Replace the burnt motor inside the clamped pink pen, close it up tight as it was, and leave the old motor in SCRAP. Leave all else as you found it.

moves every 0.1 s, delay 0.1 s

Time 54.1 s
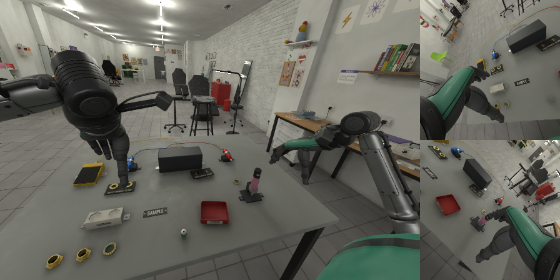C526 R570572348500600499448501586096t515488623i521606624m504606625r487607622l472604602e606583277 L453557323500600500552500414096t515512623i521394624m504394625r487393622l472396602e404528244 E469519

hold
B500498500
B500494499
B500488498
B499482496
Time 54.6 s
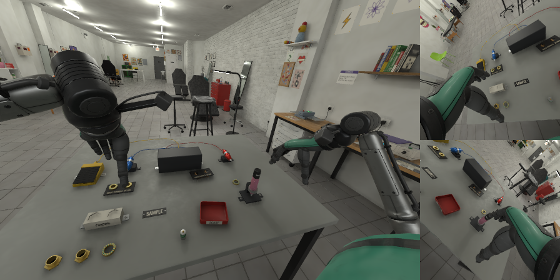C526 R570571348500600499448501586096t515488623i521606624m504606625r487607622l472604602e606583277 L453557323500600500552500414096t515512623i521394624m504394625r487393622l472396602e405528244 E469519

B499475495
B498470494
B499464494
B498460493
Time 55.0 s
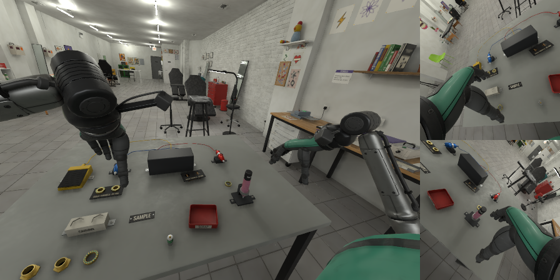C526 R570571348500600499448501586096t515488623i521606624m504606625r487607622l472604602e605583276 L453557323500600500552500414096t515512623i521394624m504394625r487393622l472396602e403528243 E469519

B498455492
B498452490
B498448490
B497445490
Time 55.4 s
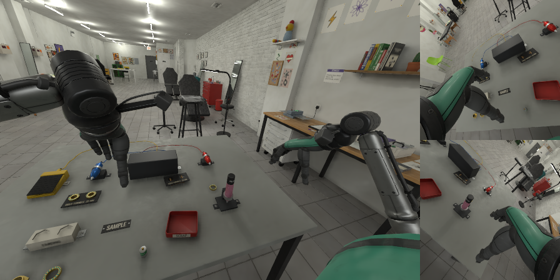C526 R570571348500600499448501586096t515488623i521606624m504606625r487607622l472604602e604583276 L453557323500600500552500414096t515512623i521394624m504394625r487393622l472396602e402528243 E469519

B497442490
B497441489
B498441488
R500500500 B497441488
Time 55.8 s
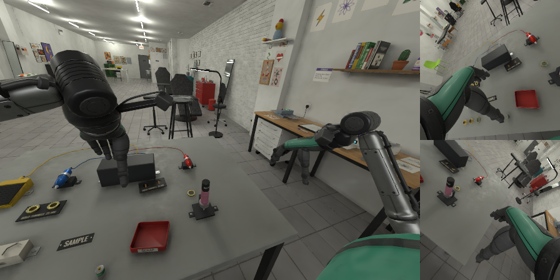C526 R570572348500600499448501586096t515488623i521606624m504606625r487607622l472604602e603583276 L453557323500600500552500414096t515512623i521394624m504394625r487393622l472396602e402528242 E469519

B498441489
B497442490
B498444490
B497447490
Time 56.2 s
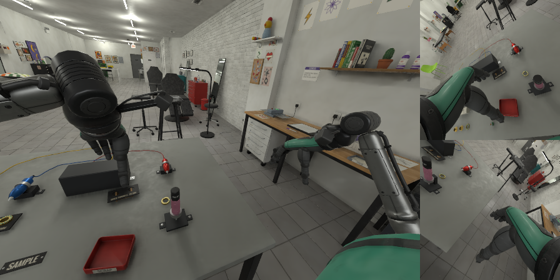C526 R570572348500600499448501586096t515488623i521606624m504606625r487607622l472604602e603583276 L453557323500600500552500414096t515512623i521394624m504394625r487393622l472396602e402528242 E469519

B498450490
B498453491
B498457492
B498462493
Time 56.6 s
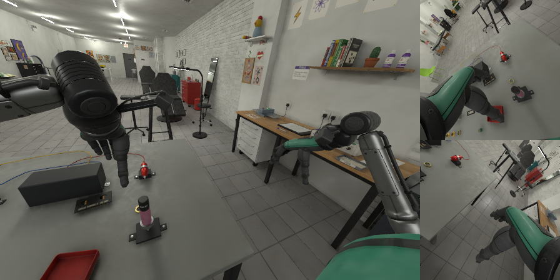C526 R570572348500600499448501586096t515488623i521606624m504606625r487607622l472604602e604583276 L453557323500600500552500414096t515512623i521394624m504394625r487393622l472396602e402528243 E469519

B499468494
B499473495
B499479496
B499485497
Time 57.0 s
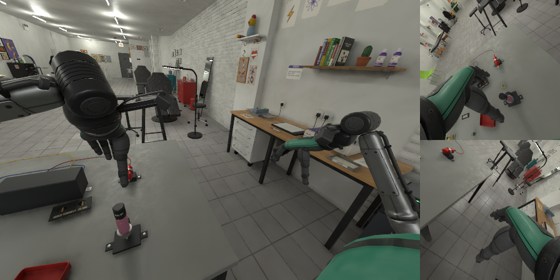C526 R570572348500600499448501586096t515488623i521606624m504606625r487607622l472604602e606583277 L453557323499600500552500414096t515512623i521394624m504394625r487393622l472396602e404528244 E469519

B500492498
hold
hold
E500501
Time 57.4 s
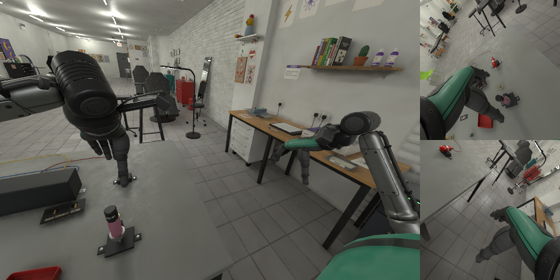C526 R570572348500600499448501586096t515488623i521606624m504606625r487607622l472604602e606583277 L453557323499600500552500414096t515512623i521394624m504394625r487393622l472396602e404528244 E469519

E510513
E527537
E544559
E547564
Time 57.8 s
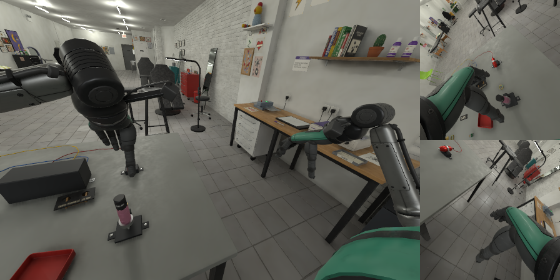C530 R577570344500600499453501588096t515488623i521606624m504606625r487607622l472604602e609581271 L458555326500600500547500412096t515512623i521394624m504394625r487393622l472396602e405526250 E472523

E535547
hold
hold
hold
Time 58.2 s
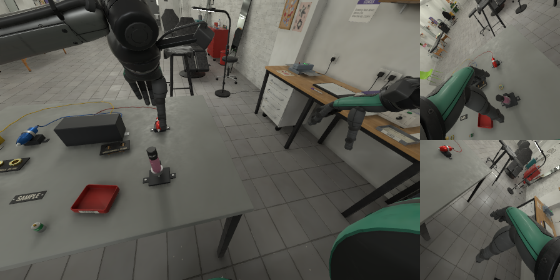C542 R592565334500600499466501594096t515488623i521606624m504606625r487607622l472604602e614577257 L472550332500600500534500406096t515512623i521394624m504394625r487393622l472396602e410522264 E480534

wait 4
Lr500502500
Li501500500m501500500r500520501l501508504
Li502500500r501552487l503537506
Li502500500m502500500r502562457l507561486
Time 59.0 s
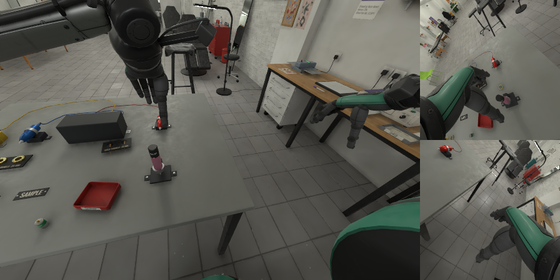C542 R593565333500600499467501594096t515488623i521606624m504606625r487607622l472604602e614577256 L473550333500600500533500406096t515512623i522394624m504394625r488407623l472401605e410521265 E480534

Lr502541447l506553460
Ll505526456
Lr501501488l501503474
Lr500500498l500500492
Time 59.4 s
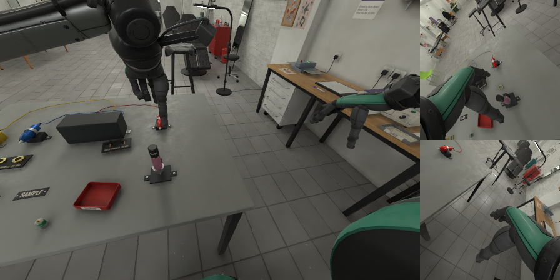C542 R593565333500600499467501594096t515488623i521606624m504606625r487607622l472604602e614577256 L473550333500600500533500406096t515512623i523394624m506394625r490460570l479462567e410521265 E480534

Lr500500498l500500498
Rr500499500 Lr500499497l500500498
Ri501500500m501500500r500480501l501492504 Lr500500498
Ri502500500m502500500r501448487l503463506 Lr500500498l500500498
Ri502500500r502438457l507439486 Ll500500498
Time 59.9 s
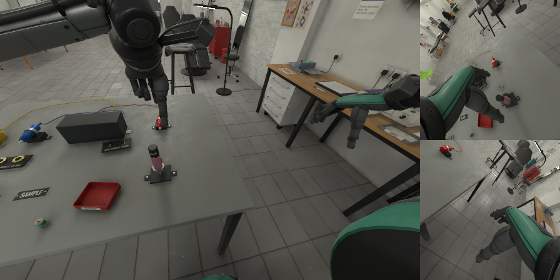C542 R593565333500600499467501594096t515488623i522605624m505606625r487593623l472599605e614577256 L473550333500600500533500406096t515512623i523394624m506394625r490460567l479461562e410521265 E480534

Rr502459447l506447460
Rr502487461l504474456
Rr501499488l500497474
Rr500500498l500500492
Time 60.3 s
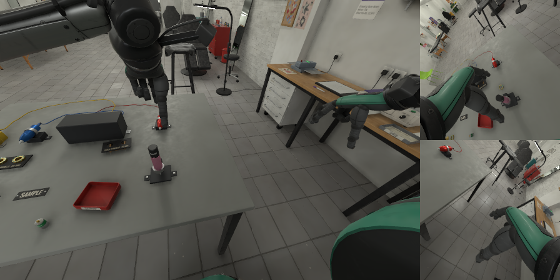C542 R593565333500600499467501594096t515488623i523606624m506606625r490540569l479538567e614577256 L473550333500600500533500406096t515512623i523394624m506394625r490460566l478461560e410521265 E480534

R499500500t500502501i500494501m500497500r500500497l501501495 L499500499t500497501i501506501m500503500
R493503504499498503500t500508501i500489501m500492500e503496498 L493502497500501500500t500492501i501511501m500508500
R484507508498497506500t500511501i501486501m500488500e506493497 L484505493500502500500t500488501i500514501m500512500
R472511513498495508500t500512501i501488500m500488500l500500499e504493501 L472509489500504500500t500488500i500512500m500512500
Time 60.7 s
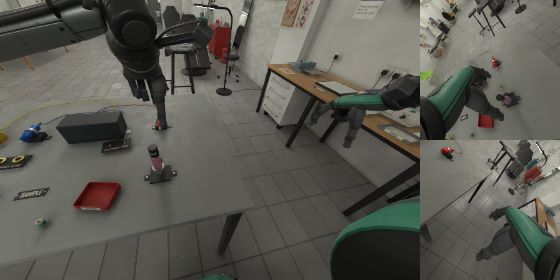C542 R591566334497600498465501594090t515493624i523596626m506601625r490540566l479539560e614576256 L471551332500600500532500405090t515507624i524404625m506399625r490460566l478461560e409522265 E480534

R463514517498494509500t500512500i500489500m500488500 L463513485500506500500t500489500i500511500m500512500
R455516520498493509500t500512500i500490500m501488500 L456514482500509500500t500488500i500511500m500512500
R450517520498493509500t500511500i500495500m501490500e497499517 L453516480500510500500t500493500i500505500m500511500
R448515519498493508500t500505500i500497500m500495500e496497520 L452516480500511500500t500495500i500504500m500505500
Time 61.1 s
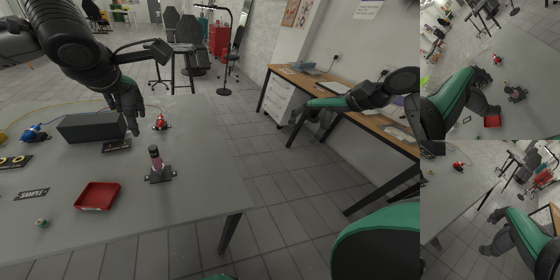C542 R575572341485599494457499590060t515508624i524582626m506585625r490540566l479539560e616574259 L456556325500600501523501403060t515492624i524418626m506415625r490460566l478461560e396527254 E480534

R446512518499492508500t500504500m500497500e496493522 L452516480499512500500t500496500m500504500
R445509516499491507500t500511499i499493499m500494499r500500499l500500499e497488524 L453515480499513499500t500499500i500501500m500501500
R443508513500491506500t500501500i500499500m500499500r499500500l500499500e496487526 L453517479499513499500t500485499i499507499m500508499r500500499l501500498
R442505510500491504500r500500501e492489529 L452517479500513500500t500498500i500501500m500501500r500500501l501500500
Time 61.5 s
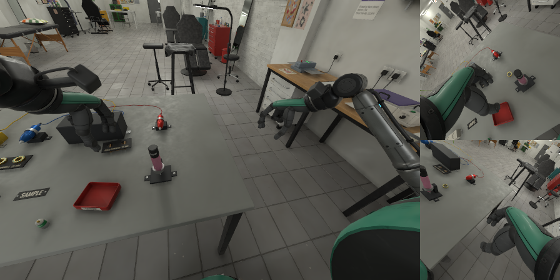C542 R553577348477597488447497585046t515517624i523578625m507578625r490540565l479539559e614570268 L436563317500600500506500400053t515488624i524420626m506420625r490460566l478461560e382533234 E480534

R441502507500491504500r500500501e485495532 L452516480500513500500t500488499i500505500m500505499r500500499l500500499
R441500505501491503500e477503533 L452516480500512500500t500505500i500497500m500497500r500500501l500500501
R441498503501491503500l500501500 L453516481500511500500
R440495500502490501500 L456515482500509500500
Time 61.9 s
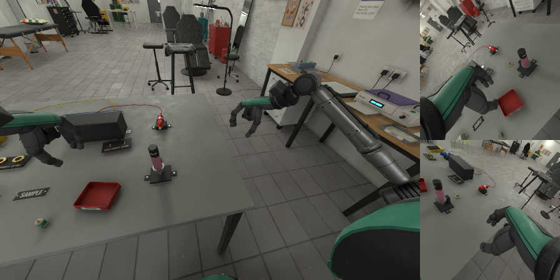C542 R528578351475596485436495577052t515513625i524580626m506580625r490540566l479538560e609567281 L417570309500600500488500401043t515481624i523423625m506423625r490460566l479461560e377536212 E480534

R440493497502490500500 L460514483500507500500
R440491494503490499500 L469510487500505500500
R441489492503490499500 L478507491500503500500
R442490488504490498500 L489503495
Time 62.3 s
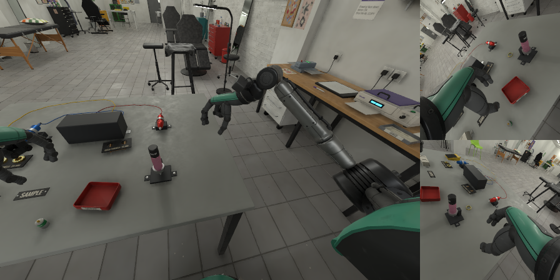C542 R504575349478596484426494566052t515513625i524580626m506580625r490540566l478539560e593571294 L402575303500600501479501402050t515485624i523421625m506421625r490460566l479461560e378537198 E480534

R443491485504490496500
R442493482505490495500 L500500500
R443494481506490494500
R444498480508490493500 L500500500
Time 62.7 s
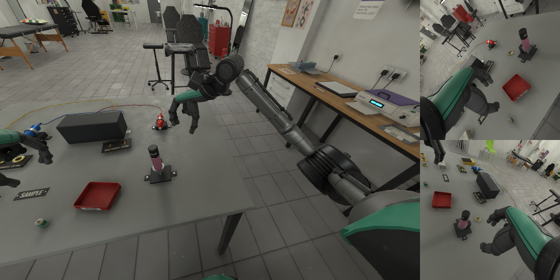C542 R480572343486598487416495554052t515513625i524580626m506580625r490540566l478539560e575570304 L400576302500600500478500402050t515485624i523421625m506421625r490460566l479461560e378536196 E480534

R448502481509491493500
R459510484509492493500
R472516488507494493500
R486518493505496496500
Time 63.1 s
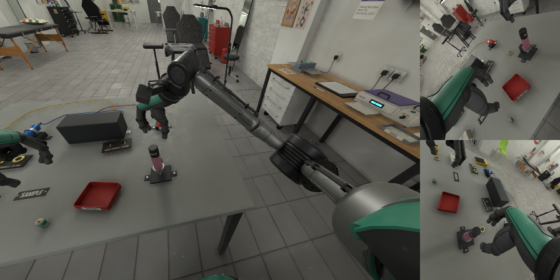C542 R462575336498600497410499543052t515513625i524580626m506580625r490540566l478539560e558567309 L400576302500600500478500402050t515485624i523421625m506421625r490460566l479461560e378536196 E480534

R495516497
R499510500
R500504500
hold
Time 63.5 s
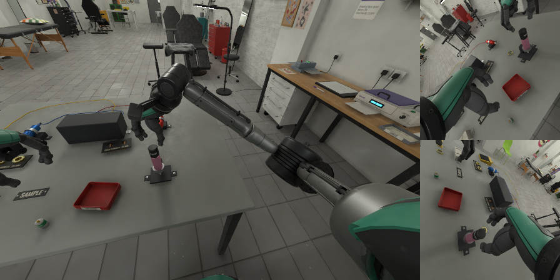C542 R459580335500600500409500541052t515513625i524580626m506580625r490540566l478539560e555569308 L400576302500600500478500402050t515485624i523421625m506421625r490460566l479461560e378536196 E480534

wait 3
R501499500
L501499500
R501499500
hold
hold
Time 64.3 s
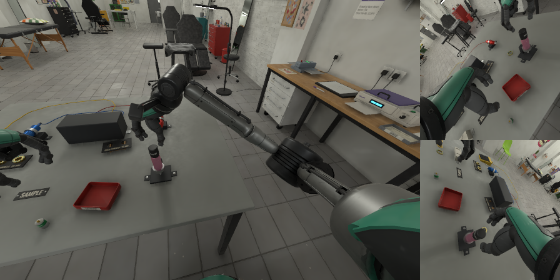C542 R459580335500600500409500541052t515513625i524580626m506580625r490540566l478539560e555569308 L400576302500600500478500402050t515485624i523421625m506421625r490460566l479461560e378536197 E480534

hold
R499507498t500505500i500495500m500495500
R498514497
R499522497t500505500i500495500m500495500
R500524499t500504500i500494500m500495500
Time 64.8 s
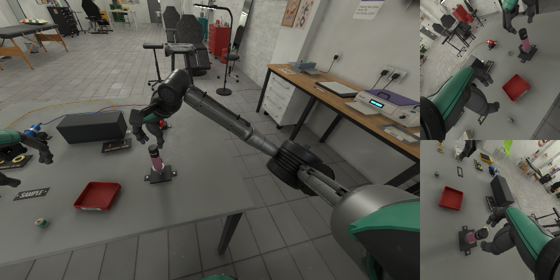C542 R459584334500600500409500541044t515517625i524576626m506576625r490540566l478539560e556570307 L400576302500600500478500402050t515485624i523421625m506421625r490460566l479461560e378536197 E480534

R500521500t500504500m500495500
R500514500t500504500i500494500m500495500
R500507500500498500500t500505500i500494500m500495500
R500503500500496500500t500505500i500494500m500495500
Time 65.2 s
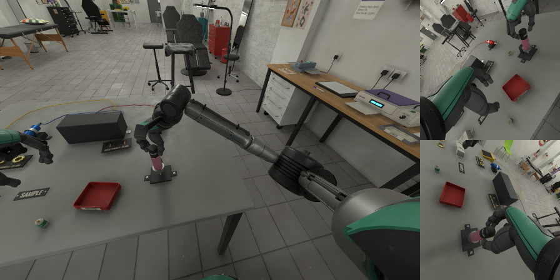C542 R459591334500600500409500541034t515521625i524570626m506571625r490540566l478539560e557574305 L400576302500600500478500402050t515485624i523421625m506421625r490460566l479461560e378536196 E480534

Rt500505500i500499500m500495500
Rt500505500m500499500
Rt499505500
Rt500505499i499494499m500496499r500500499
Rt501515495i499489497m500490496r500500497l501500498
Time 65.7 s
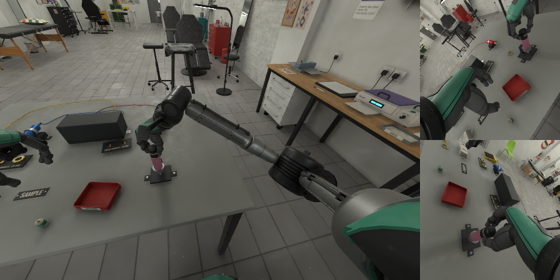C542 R459592334500600500407500538025t515527625i524567626m506568626r490540566l478539560e557574305 L400576302500600500478500402050t515485624i523421625m506421625r490460566l479461560e378536197 E480534

Rt502523491i498485495m499486494
Rt502521493i498487496m499488495r500500497l501500497
Rt501518494i498489497m499490496r500500497
R501498499m500490497r500500497l501500497
R501496500t502520494r500500497
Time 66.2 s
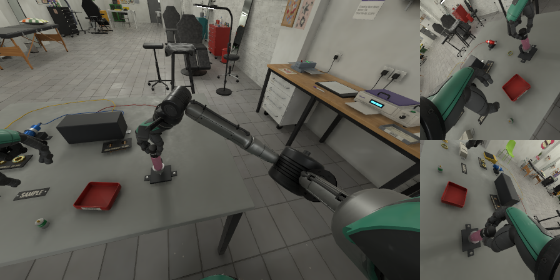C542 R459592334500600500407500538022t515528624i524565625m506566625r490540562l479539556e558574305 L400576302500600500478500402050t515485624i523421625m506421625r490460566l479461560e378536197 E480534

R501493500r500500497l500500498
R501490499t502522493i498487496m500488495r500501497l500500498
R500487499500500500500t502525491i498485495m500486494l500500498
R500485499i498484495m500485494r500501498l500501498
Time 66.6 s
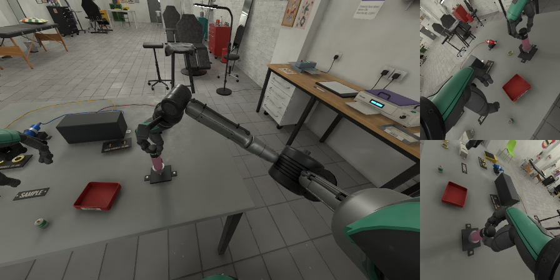C542 R459591334501600500407501538022t516529624i524566626m506566626r490540558l479540554e558573305 L400576302500600500478500402050t515485624i523421625m506421625r490460566l479461560e378536196 E480534

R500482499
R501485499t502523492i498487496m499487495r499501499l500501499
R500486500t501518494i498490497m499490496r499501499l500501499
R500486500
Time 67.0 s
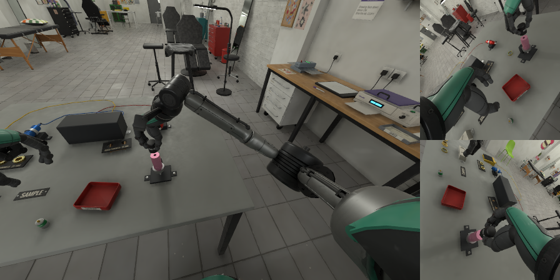C542 R459585334500600500407500538022t516529624i524565625m506566625r490541557l478541552e556571307 L400575302500600500478501402050t515485624i523421625m506421625r490460566l479461560e378537197 E480534

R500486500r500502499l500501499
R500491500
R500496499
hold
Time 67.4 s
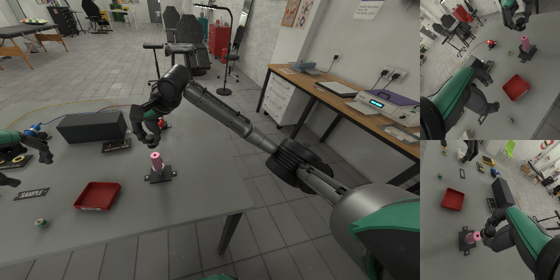C542 R459580334500600500407500538022t516528624i524565625m506566625r490543556l478542551e555569308 L400576302500600500478500402050t515485624i523421625m506421625r490460566l479461560e378536196 E480534

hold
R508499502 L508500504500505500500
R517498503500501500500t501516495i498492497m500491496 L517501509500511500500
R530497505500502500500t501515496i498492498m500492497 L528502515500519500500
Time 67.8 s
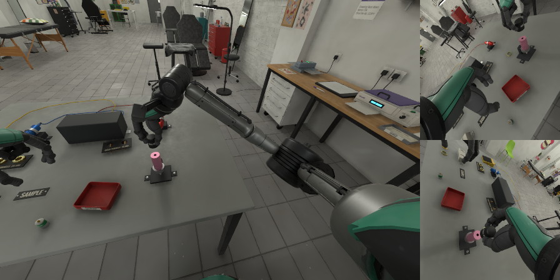C542 R460580334500600500407500538022t516528624i524565625m506566625r490543556l478542551e556569308 L401576303500600500476500403050t515485624i523421625m506421625r490460566l479461560e378537197 E480534

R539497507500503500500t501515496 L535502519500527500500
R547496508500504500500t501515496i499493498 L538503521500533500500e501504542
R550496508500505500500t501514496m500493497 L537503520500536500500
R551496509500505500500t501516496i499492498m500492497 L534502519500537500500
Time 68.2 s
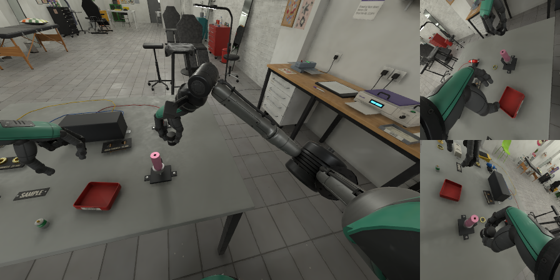C542 R477579337500600500409500542022t516528624i524565625m506565625r490543556l478542551e568570306 L416577311500600500439500421050t515485624i523421625m506421625r490460566l479461560e377539211 E480534

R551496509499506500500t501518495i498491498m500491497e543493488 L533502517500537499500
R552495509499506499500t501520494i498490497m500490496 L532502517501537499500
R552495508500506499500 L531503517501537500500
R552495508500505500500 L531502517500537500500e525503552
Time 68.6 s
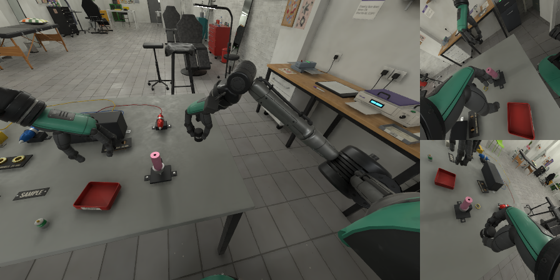C542 R498577341500600500413500550022t515528624i524564625m506566625r490543556l478542551e586568301 L430578318501600500407501463050t515485624i523421625m506421625r490460566l479461560e382542231 E480534

R551496509499505500500t501516495i499492498m500492497 L532502518500537500500e530500552
R548496509499504500500t501514496i499493498m500493497 L534503519501537500500e536499551
R542496507500503499500 L535505519501537500500e543499550
R532496505500502499500t501513496i499494498 L537507521500536500500e552497549
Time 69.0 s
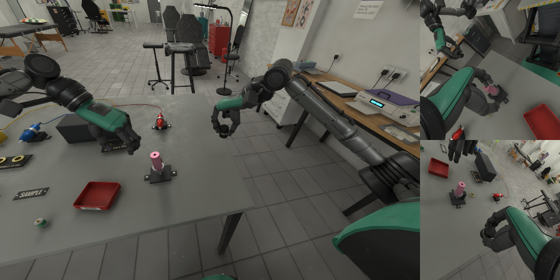C542 R518576344500600500417500555023t515527624i524564625m506566625r490543556l478542551e602563292 L443579326500600500401500515050t515485624i523421625m506421625r490460566l479461560e394542252 E480534

R522498503500502500500 L539511521500534500500e558497546
R512499502 L534516518501525500500e551499535
L525518514501515500500
L513518507501507501500
